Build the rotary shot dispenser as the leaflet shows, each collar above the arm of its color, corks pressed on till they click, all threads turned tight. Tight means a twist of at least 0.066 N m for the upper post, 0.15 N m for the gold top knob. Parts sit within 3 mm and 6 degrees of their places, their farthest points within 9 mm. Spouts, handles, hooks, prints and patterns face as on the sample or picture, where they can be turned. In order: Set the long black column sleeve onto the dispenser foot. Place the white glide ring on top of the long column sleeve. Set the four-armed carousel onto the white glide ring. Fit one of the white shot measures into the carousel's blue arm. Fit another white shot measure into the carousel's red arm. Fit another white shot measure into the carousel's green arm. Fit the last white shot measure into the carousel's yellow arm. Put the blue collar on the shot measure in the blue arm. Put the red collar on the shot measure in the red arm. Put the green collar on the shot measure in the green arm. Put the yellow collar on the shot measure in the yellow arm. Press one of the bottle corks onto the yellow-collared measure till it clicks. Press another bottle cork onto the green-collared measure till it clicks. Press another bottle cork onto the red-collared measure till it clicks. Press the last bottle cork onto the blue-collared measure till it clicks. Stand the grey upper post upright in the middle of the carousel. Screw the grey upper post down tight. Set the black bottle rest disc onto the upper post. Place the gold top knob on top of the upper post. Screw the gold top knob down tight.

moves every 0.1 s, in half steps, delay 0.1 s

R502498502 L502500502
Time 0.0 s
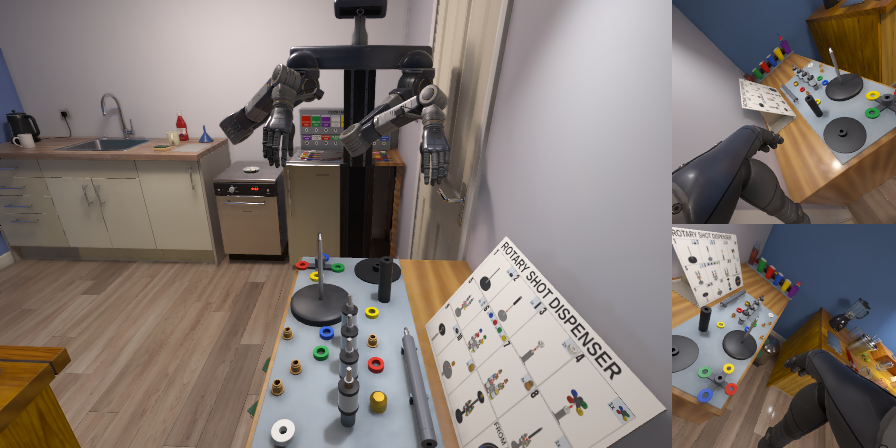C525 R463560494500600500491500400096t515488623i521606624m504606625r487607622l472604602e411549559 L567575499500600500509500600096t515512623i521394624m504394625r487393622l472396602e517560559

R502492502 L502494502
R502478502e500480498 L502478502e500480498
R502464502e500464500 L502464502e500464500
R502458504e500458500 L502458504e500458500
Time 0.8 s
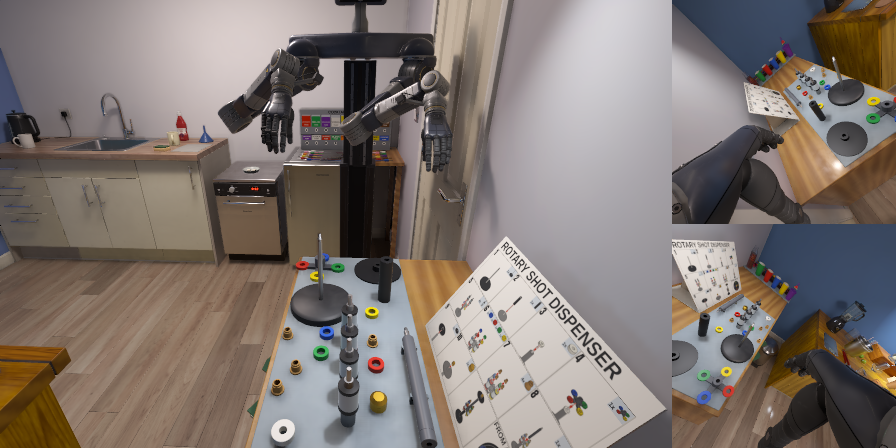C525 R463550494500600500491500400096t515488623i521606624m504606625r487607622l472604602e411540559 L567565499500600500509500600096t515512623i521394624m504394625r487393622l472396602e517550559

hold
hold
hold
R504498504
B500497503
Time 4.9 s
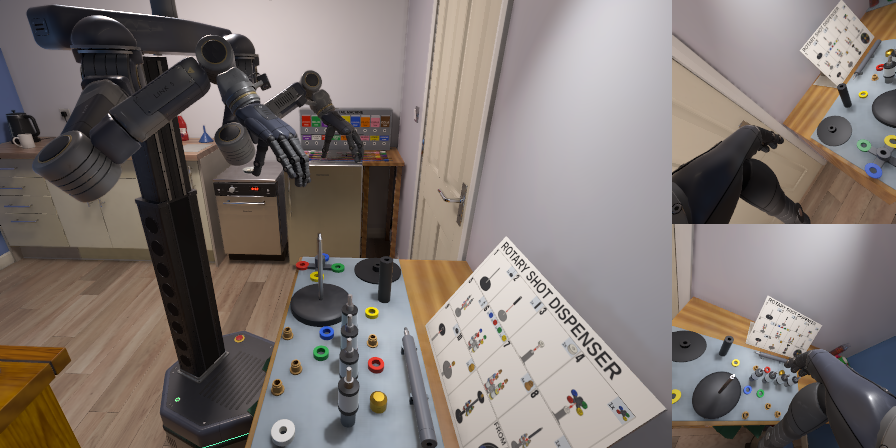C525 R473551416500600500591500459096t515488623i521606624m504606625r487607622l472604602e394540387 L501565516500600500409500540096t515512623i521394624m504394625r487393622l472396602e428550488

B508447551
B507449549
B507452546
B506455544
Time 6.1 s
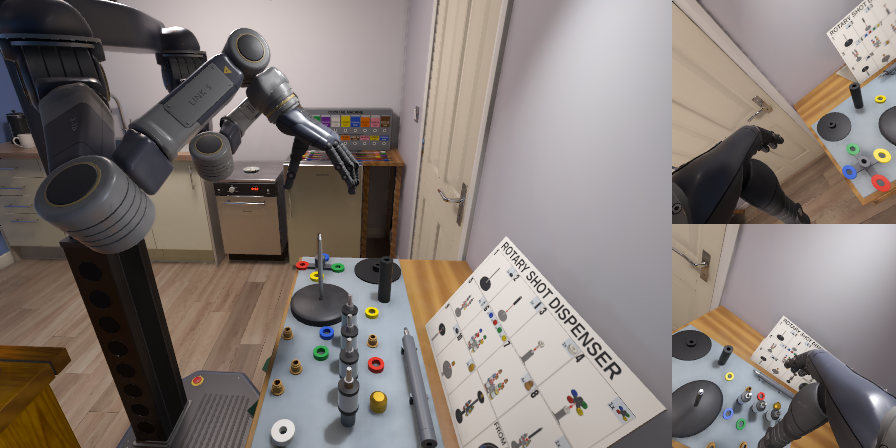C525 R494551401500600500600500496096t515488623i521606624m504606625r487607622l472604602e431540345 L483565504500600500400500504096t515512623i521394624m504394625r487393622l472396602e425550451

B502484515
B501487512
B501492508
B501496504
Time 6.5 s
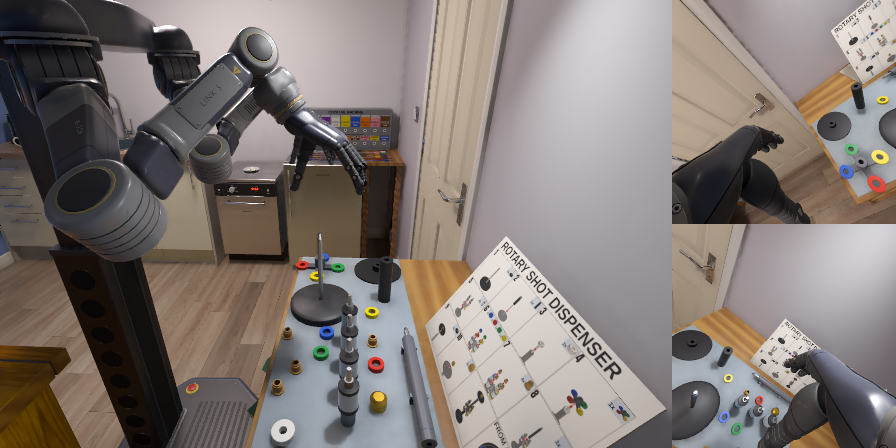C525 R497551400500600500600500501096t515488623i521606624m504606625r487607622l472604602e437540341 L481565503500600500400500499096t515512623i521394624m504394625r487393622l472396602e426550446

hold
hold
hold
hold
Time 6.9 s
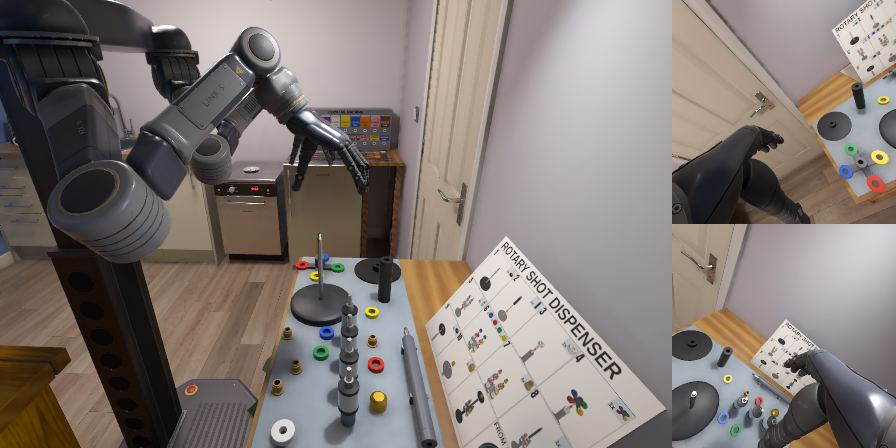C525 R497551400500600500600500502096t515488623i521606624m504606625r487607622l472604602e438540340 L481565502500600500400500498096t515512623i521394624m504394625r487393622l472396602e426550446

hold
B503499499
B512495494
B523491488
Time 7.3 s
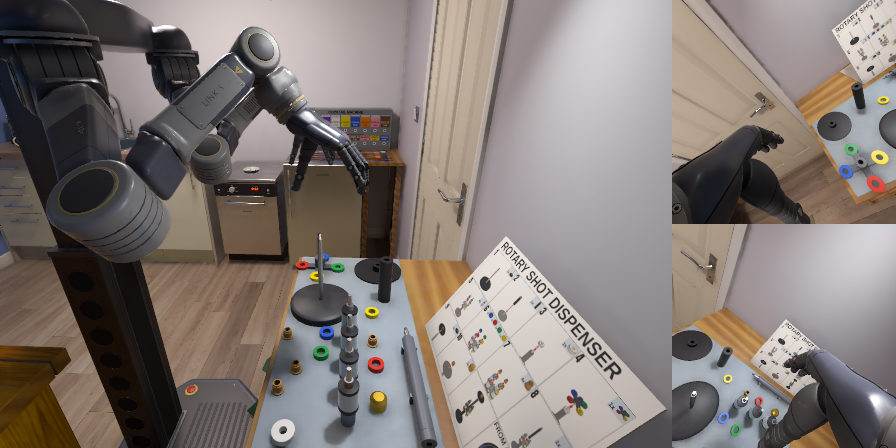C525 R497550399500600500600500502096t515488623i521606624m504606625r487607622l472604602e438540340 L481565502500600500400500498096t515512623i521394624m504394625r487393622l472396602e426550445

B529489486
B526490488
B516493492
hold
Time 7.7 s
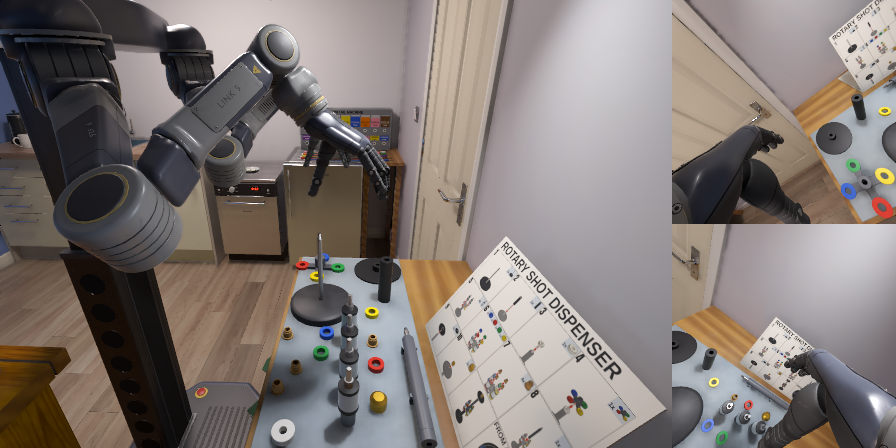C525 R507551391500600500600500498096t515488623i521606624m504606625r487607622l472604602e445540334 L495565494499600500400499502096t515512623i521394624m504394625r487393622l472396602e437550439

hold
hold
hold
hold
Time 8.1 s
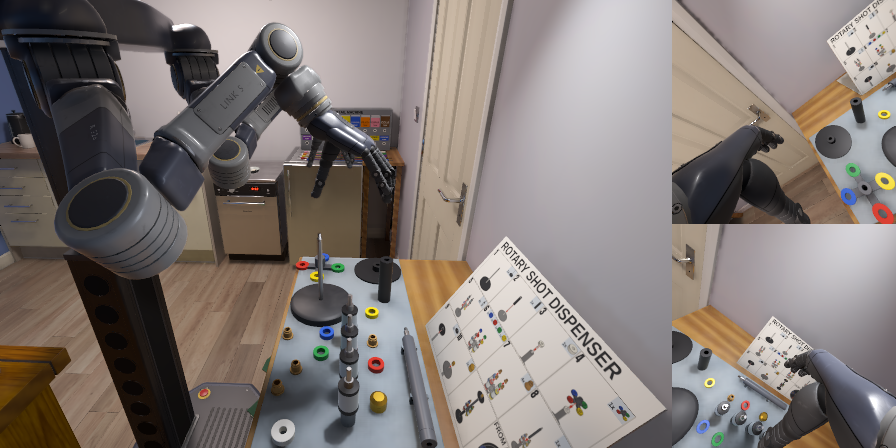C525 R506550390500600500600500497096t515488623i521606624m504606625r487607622l472604602e445540333 L494564493500600500400500502096t515512623i521394624m504394625r487393622l472396602e438550438

hold
hold
hold
hold
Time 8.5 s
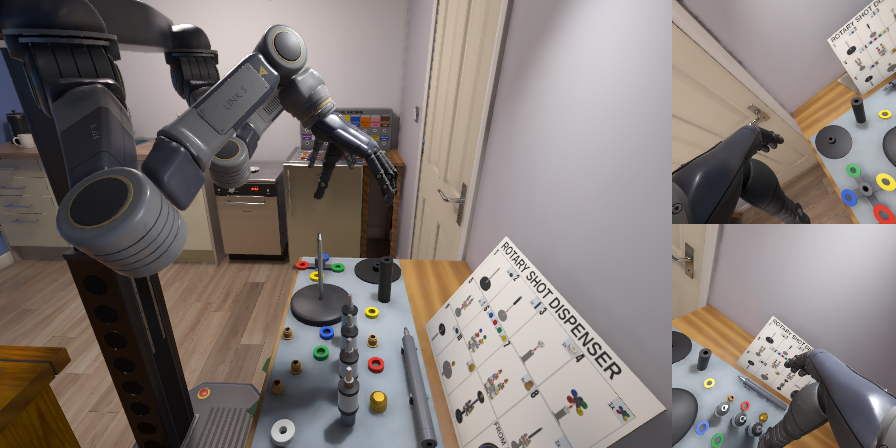C525 R508551389499600500600501497096t515488623i521606624m504606625r487607622l472604602e446540333 L496565493499600500400499503096t515512623i521394624m504394625r487393622l472396602e439550439

hold
hold
Ri501500500r500489501l500498501
Ri502500500m501500500r500458494l502476507
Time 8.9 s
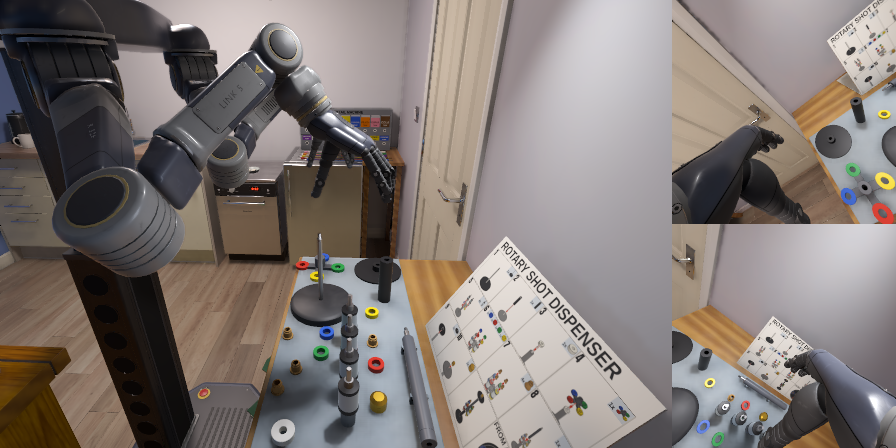C525 R507550390500600500600500497096t515488623i521606624m504606625r487607622l472604602e445540333 L495565493500600500400500503096t515512623i521394624m504394625r487393622l472396602e438550438

Rm502500500r502436467l506446496
Ri502500500m502500500r503447447l507438468
R496498502r502475452l504460454 L496498502
Rl502487464
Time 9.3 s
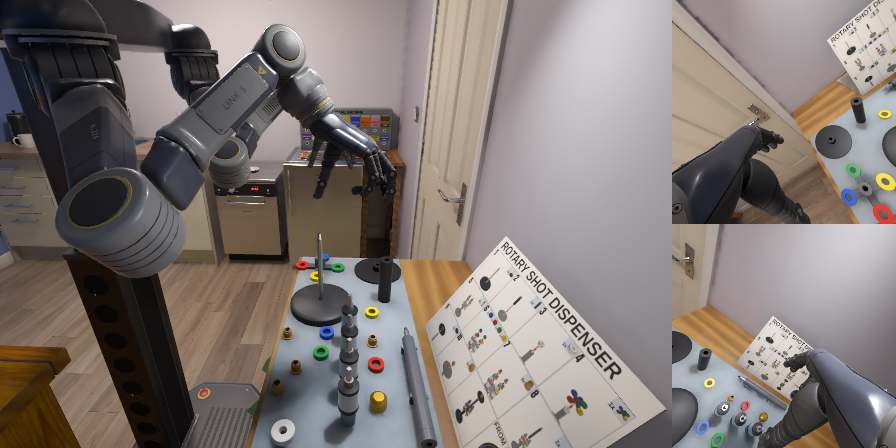C525 R508551389500600500600500497096t515488623i523605624m506606625r489544593l477552599e445540333 L496565493500600500400500503096t515512623i521394624m504394625r487393622l472396602e438550438

hold
Rr500500498
Rl501500498
Li501500500r500511501l500502501
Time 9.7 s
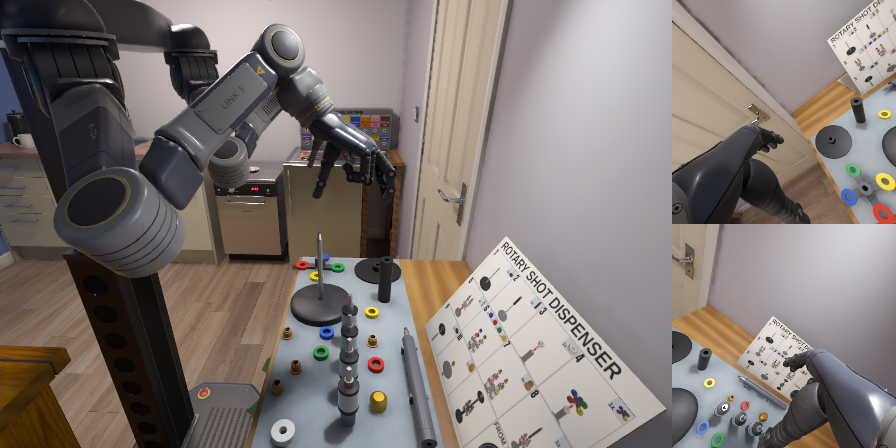C525 R507551389500600500600500497096t515488623i524605624m506606625r490540567l479539563e445540333 L495565493500600500400500503096t515512623i521394624m504394625r487393622l472396602e438550438

Rr500500499l500500498 Li502500500m501500500r500542494l502524507
Rl500500498 Lm502500500r502564467l506554496
Li502500500r503553448l507562468
Rl500500498 Lr502525452l504540454
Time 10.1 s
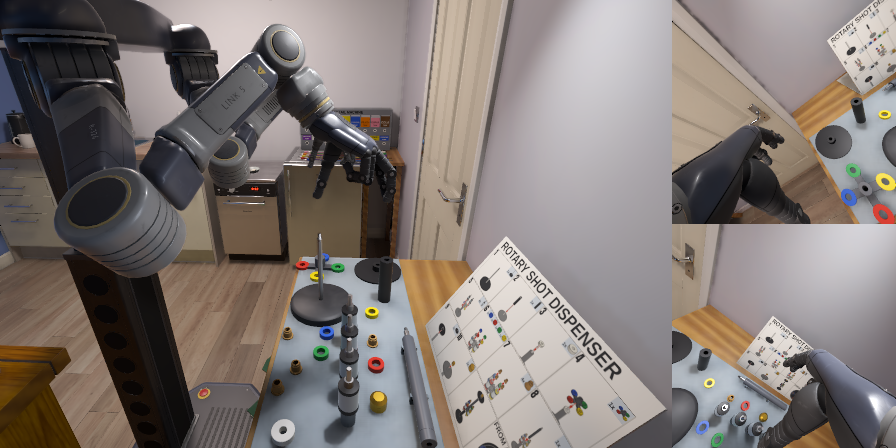C525 R508551389500600500600500497096t515488623i524605624m506606625r490540566l479539561e445540333 L495565493500600500400500503096t515512623i523395624m505394625r488435615l474421609e438550438

Ll502513464
hold
Lr500500498
Lr500500499l501500498
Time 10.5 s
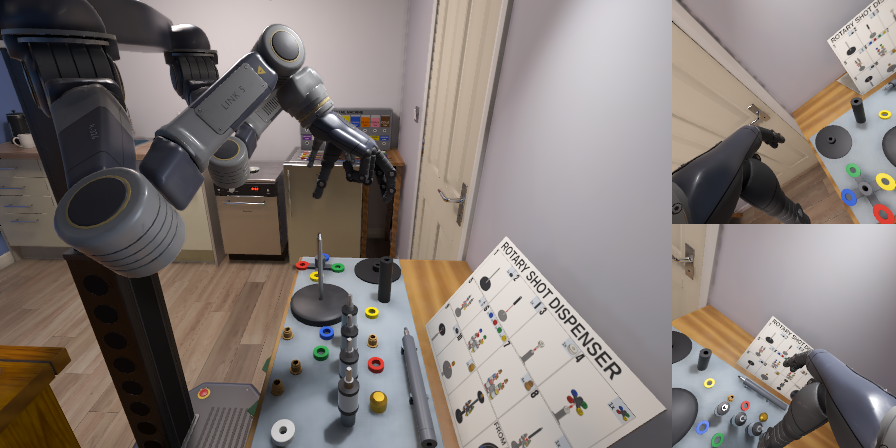C525 R508551389500600500600500497096t515488623i524605624m506606625r490540566l478539560e445540333 L495565493500600500400500503096t515512623i524395624m506394625r490460567l478461564e438550438

L502494504500500498500
L508486506500500494500l500500498
L514476507499498490500l500500498e513502509
L521468511499498486500e517504513
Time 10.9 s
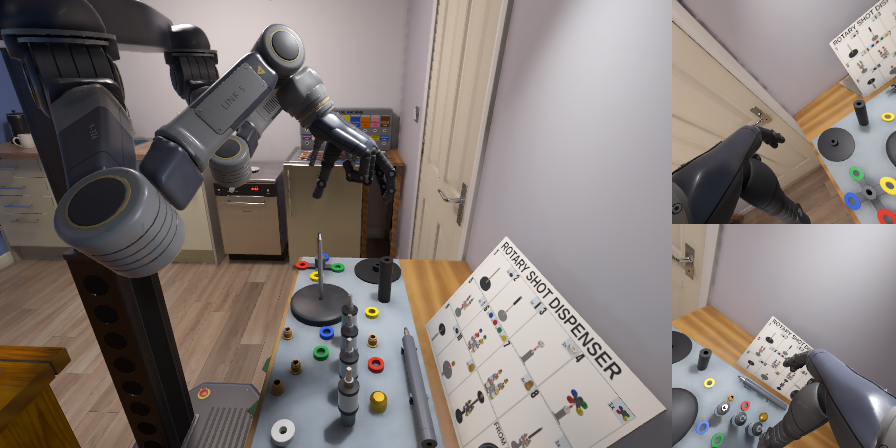C525 R507551389500600500600500497096t515488623i524605624m506606625r490540566l478539559e445540333 L497563493503600500400503502096t515512623i524395624m506394625r490460566l479461562e439549439

L525458513501498484500l500500498e521502515
L529448514501498480500e525500519
L531440518501498476500e529500522
L533430520503498474500e534500526
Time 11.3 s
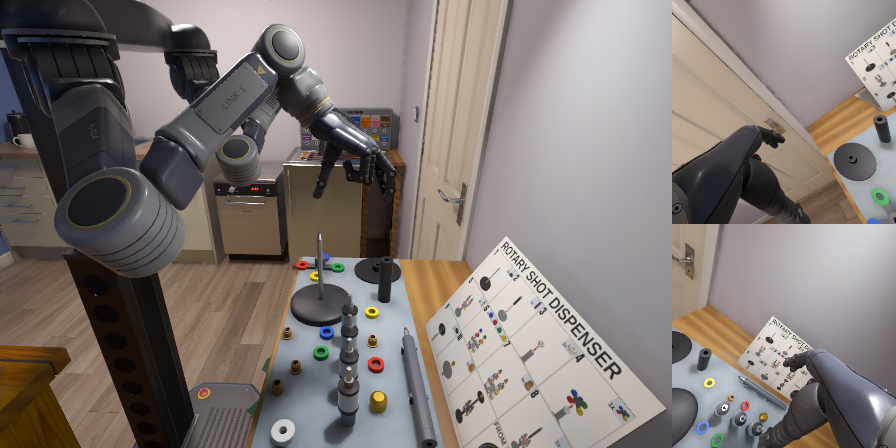C525 R508551389500600500600500497096t515488623i524605624m506606625r490540566l478539559e445540333 L504553496516599501401516501096t515512623i524395624m506394625r490460566l478461560e444550442

L533420520504498472500e536500532
L533412518504500470500e536502536
L529406518506500468500e536502542
L525402517508502465500e539502546
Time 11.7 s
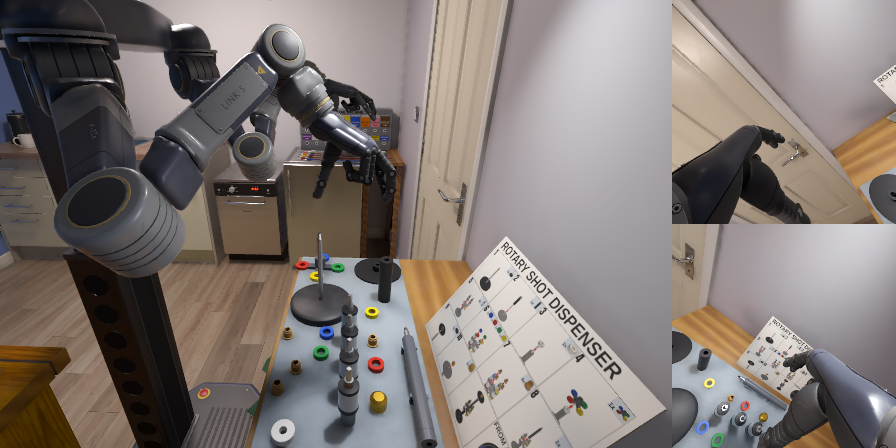C525 R508551389500600500600500497096t515488623i524605624m506606625r490540566l478539559e445540333 L513534500537593504407537501096t515512623i524395624m506394625r490460566l478461560e452550449

L519398513510504465500e539502552
L513396509512504467500e537502560
L508396504516506467500e536500564
L504402496518508469500e532502568
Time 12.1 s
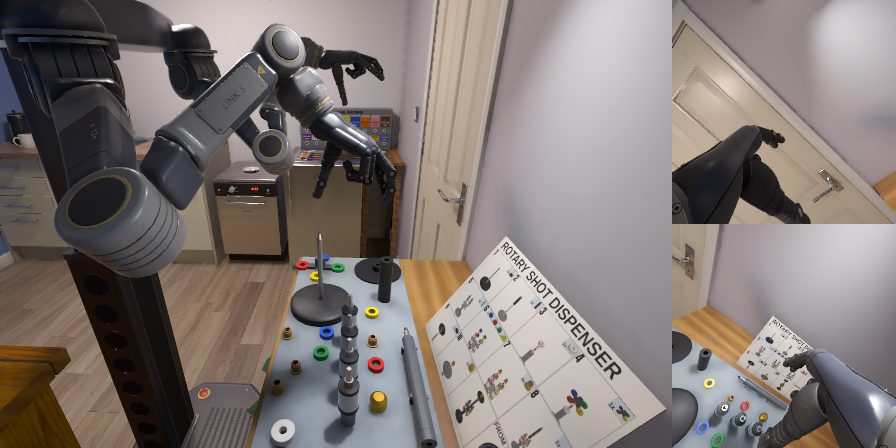C525 R508551389500600500600500497096t515488623i524605624m506606625r490540566l478539559e445540333 L518512502559580511419558508096t515512623i524395624m506394625r490460566l478461560e461549461

L499410488520510473500e528500575
L495420482523512477500e525500581
L493432476525512481500e521500585
L492448468525514485500e515500587
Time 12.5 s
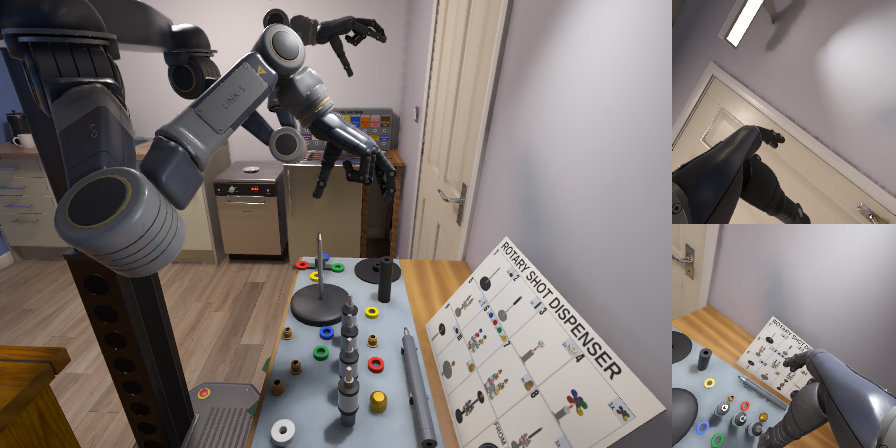C525 R508551390500600500600500497096t515488623i524605624m506606625r490540566l478539559e445540333 L519492499574565519432570525096t515512623i524395624m506394625r490460566l478461559e467549477

L492466464528514490500e507500588
L494486462530514496500e501498590
L496504462528514502500e495498588
L496522466527514509500e489496589
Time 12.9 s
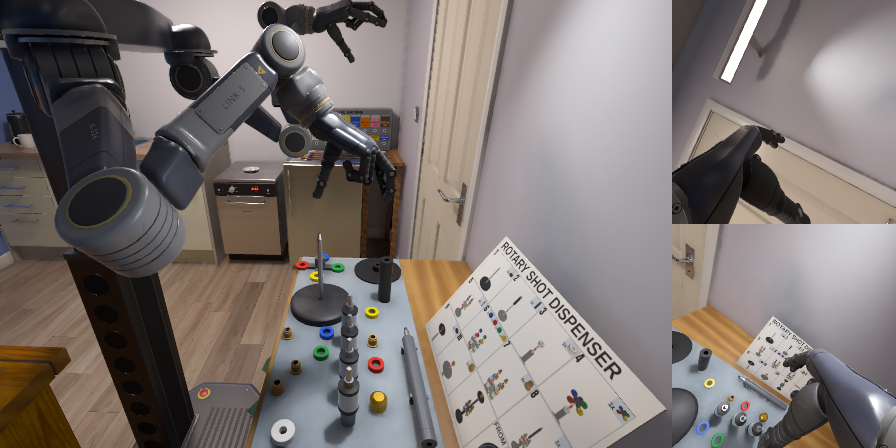C525 R508551390500600500600500497096t515488623i524605624m506606625r490540566l478539559e445540333 L518486491579557524439565546096t515512623i524395624m506394625r490460566l478461559e470548496

L496538472525512513500e481494593
L497552480523510517500e473492594
L496558492517506519500e467490592
L494560504507502520500e461486590
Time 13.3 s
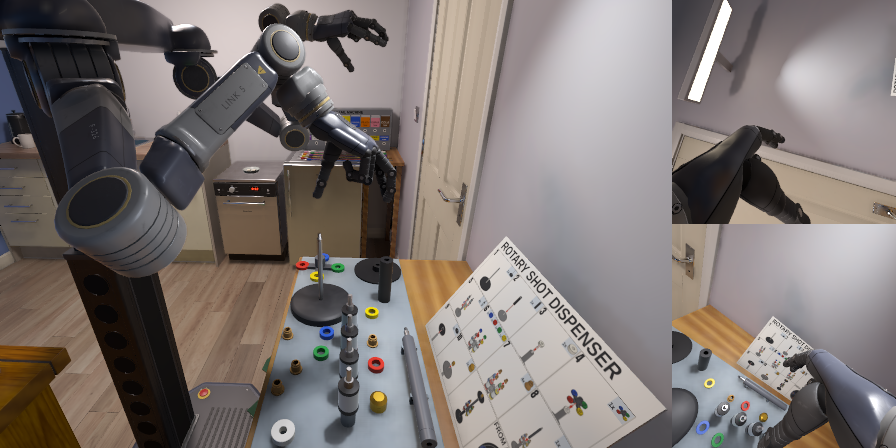C525 R508551390500600500600500497096t515488623i524605624m506606625r490540566l478539559e445540333 L518496486575560529437548561096t515512623i524395624m506394625r490460566l478461559e466546517

L491560513499498520500e457484587
L487554521491492517500e450480581
L487546527485488515500e448478575
L486542529481486515500e448476567
